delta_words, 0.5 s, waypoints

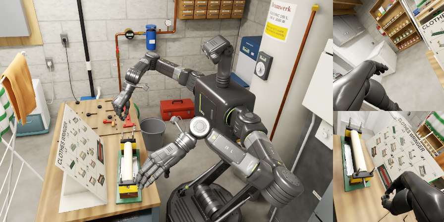R -204 709 1042, 0 100 1, -61 0 -79, 4, tips 15 33 124, 16 58 126, 7 46 62, -10 42 56, -22 42 51. L -25 608 547, -29 94 -19, 78 35 52, 96, tips 15 12 123, 21 -106 124, 4 -106 125, -13 -107 122, -28 -104 102. Base. Camera 881, 2 54 84, 100 -3 0

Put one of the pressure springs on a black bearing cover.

R right 46 up 21 near 198 tipaway 0 close 4t501508498i501492498m500500500r499500501l500500500 L down 1 near 1 tipaway 0 B500500500
